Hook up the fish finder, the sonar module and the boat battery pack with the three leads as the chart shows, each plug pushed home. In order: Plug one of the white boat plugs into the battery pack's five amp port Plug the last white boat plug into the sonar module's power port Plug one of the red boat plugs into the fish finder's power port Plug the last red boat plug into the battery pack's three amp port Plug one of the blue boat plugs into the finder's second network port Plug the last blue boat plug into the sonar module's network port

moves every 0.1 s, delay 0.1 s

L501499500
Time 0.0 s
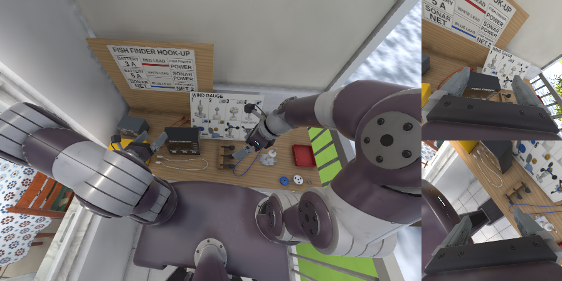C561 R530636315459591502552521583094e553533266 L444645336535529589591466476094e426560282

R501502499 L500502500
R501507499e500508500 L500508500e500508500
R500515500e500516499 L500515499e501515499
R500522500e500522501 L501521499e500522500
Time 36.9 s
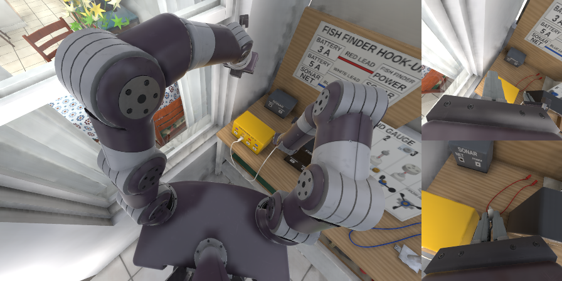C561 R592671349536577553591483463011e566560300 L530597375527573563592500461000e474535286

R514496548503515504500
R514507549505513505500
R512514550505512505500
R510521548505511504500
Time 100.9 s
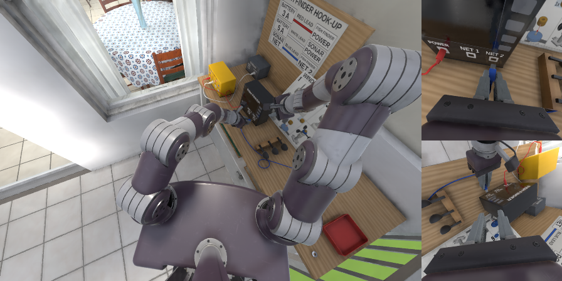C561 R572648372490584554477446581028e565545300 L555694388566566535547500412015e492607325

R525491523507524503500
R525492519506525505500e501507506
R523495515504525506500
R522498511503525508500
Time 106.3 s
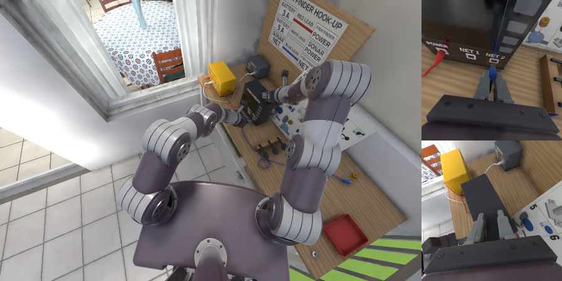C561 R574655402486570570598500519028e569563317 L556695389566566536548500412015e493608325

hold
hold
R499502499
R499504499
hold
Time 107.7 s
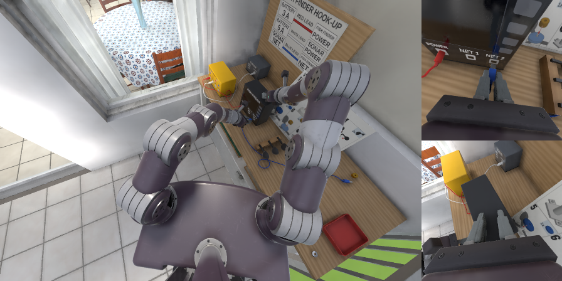C561 R574655403486570570598500519028e569563318 L557695390566567536548500412015e493608326

L504499501
L504499502
L504499502
L504499501
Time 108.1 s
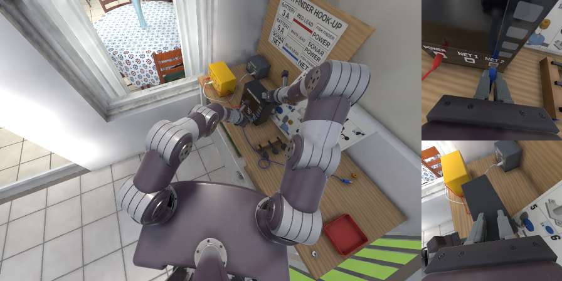C561 R574655403486570570598500519028e569563318 L559695391566566536548500412015e494609327

L505499502
L506499503
L506499503
L507499503
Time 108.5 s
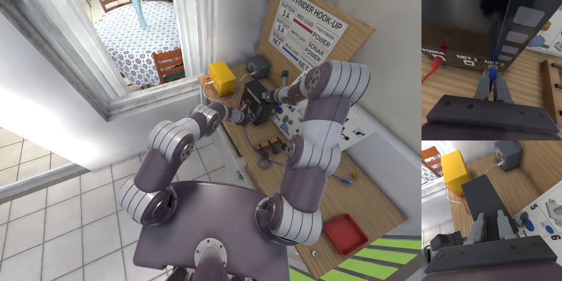C561 R574655403487570570598500518028e569563318 L560695392565567536548500412015e496609327

L508500503
L508500504
hold
R501500500500500500500 L501500500
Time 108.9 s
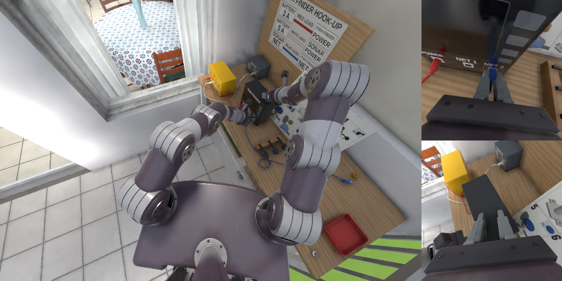C561 R574655403487570570598500519028e570563319 L562695393565567536548500412015e497610328

hold
hold
hold
hold
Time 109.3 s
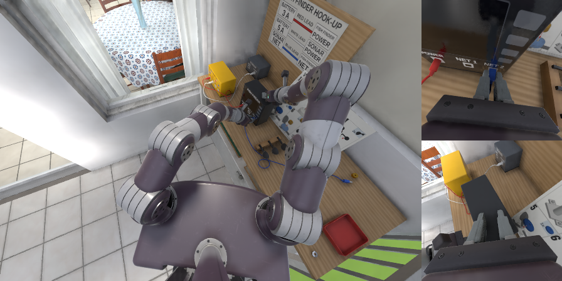C561 R574655403486570571598500518028e569563318 L561694392566567536548500412015e496610327

hold
L500499499
hold
hold
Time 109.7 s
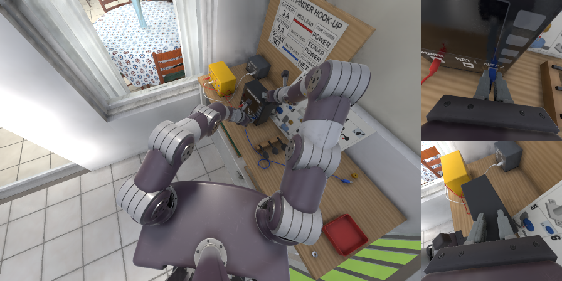C561 R573655403486570570598500519028e569563317 L561694392565567536548500412015e496610327

hold
L500499499500500500515
L500499499500500500513
hold
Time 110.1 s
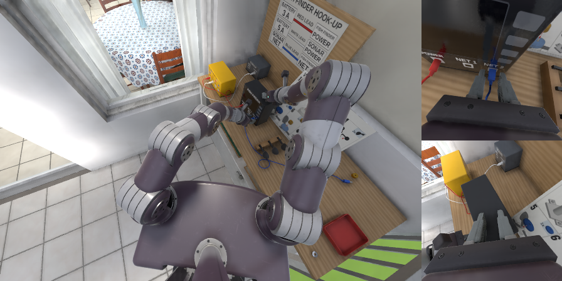C561 R573655403486570570598500519028e569563317 L561694392565567536548500412030e496610327

hold
R499498499 L498498499
R499495499 L496495498
R500490496 L493491496499500499500
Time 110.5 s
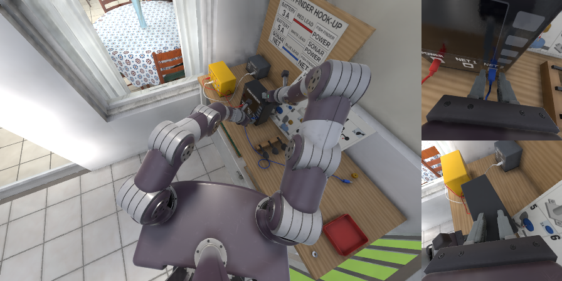C561 R573655403486570570598500519028e569563317 L561694392565567536548500412028e496609327

R504487489499498499500 L487485492497499499500
R510487480497495498514 L479479487494498500528
R517491469495493497500 L471475482489496501500
R523497459493492495500 L464473477484493501500
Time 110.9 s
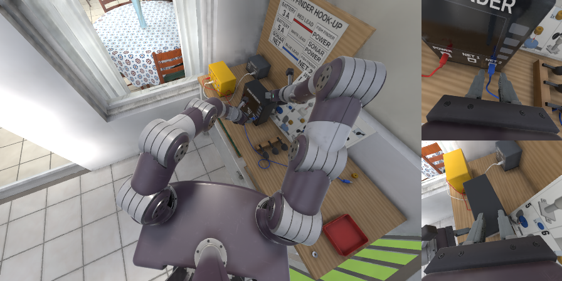C561 R577650397485572568597499523042e570558313 L554687388565568533550494414048e493601325

R527504453491490494500 L460473473480492500500
R529508450490489494500 L458472471478491500500
R530512448489489494500 L457471469476490500500
R530513448489489494500 L457471469476490499500
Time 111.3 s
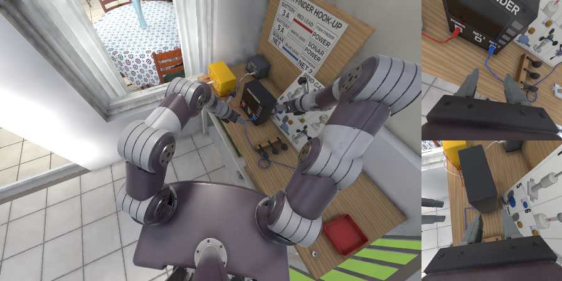C561 R589652377482581556592495538042e577553305 L537675377562576521561471426056e484580324

R531515447488489493500 L457470468476490499500
R531515447487489492500 L458469468477490499500
R531515449487489492500 L460468468477489498500
R533516449487488492500 L460467468477489497500
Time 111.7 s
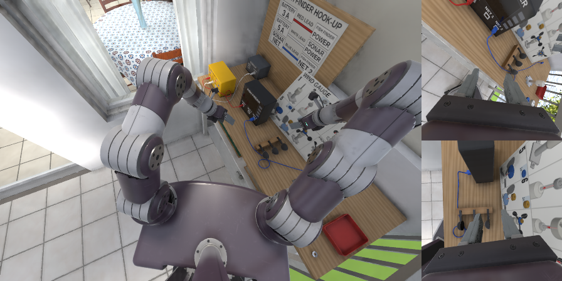C561 R602658355483591539584493553042e585552299 L520662363562578506570448451056e474564320

R534516449487488492500 L461467468477490497500
R534516450488489491500 L462467469478490497500
R536516451488489490500 L464468471480490497500
R538516453488489490500 L469471474482492497500
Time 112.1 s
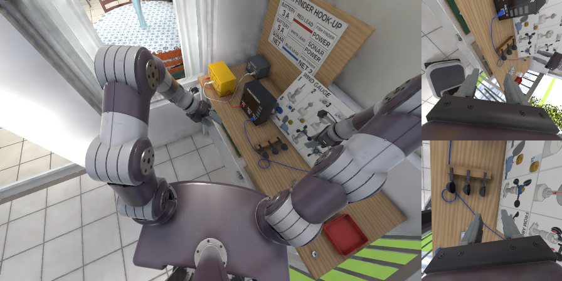C561 R617665334489597520573494568042e592553295 L504648350567574493572433482056e463552312

R539517456488489490500 L476478480486494498500
R542518458488488489500 L483484486490496499500
R544519463489488489500 L491491492494498499500
R547521467490488489500 L495496496
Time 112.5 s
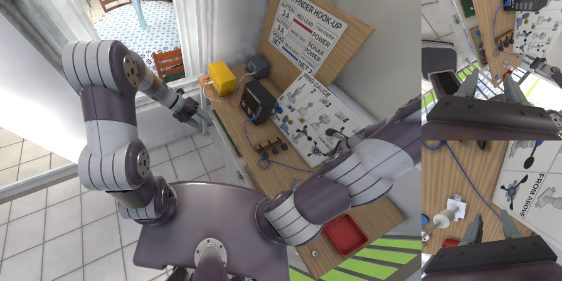C561 R635673317501600504559497581042e600558292 L495639343570570487571430500056e457546306

R549523471491487488500 L498498498498500500500
R550523476492487488500
R548523482494488488500
R545521487495488488500
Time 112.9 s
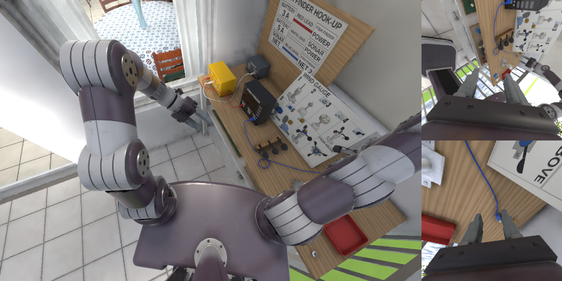C561 R656683306516598494543499590042e610568290 L495639343570570485571430502056e456546306

R538518491495490490500
R531514493496492492500
R525511495498493493500
R520508496498494494500
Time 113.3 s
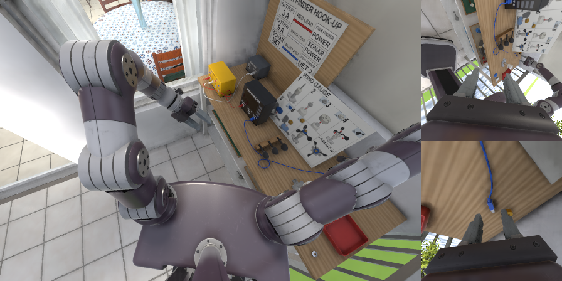C561 R671691302529595491529500596042e617579289 L494639343570570485571430502056e456546306

R517507497498495495500
R513506498499496496500
R509504498
R505502498500499498500
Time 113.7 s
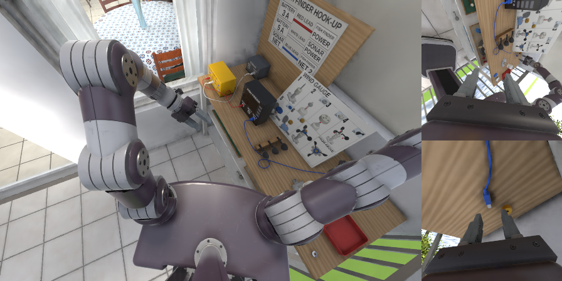C561 R678694301535593491523500597042e620584289 L494639343570570485571430502056e456546306

R502500499
hold
hold
hold
hold
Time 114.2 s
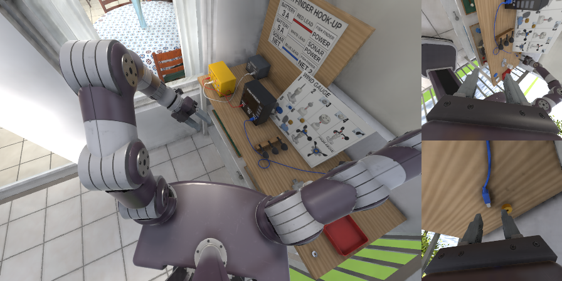C561 R679695301536593492522500597042e621585289 L494639343570570485571430502056e456546306

R499503498500500500479
R499508498
R499512498500500499500
R500514498
R499512499
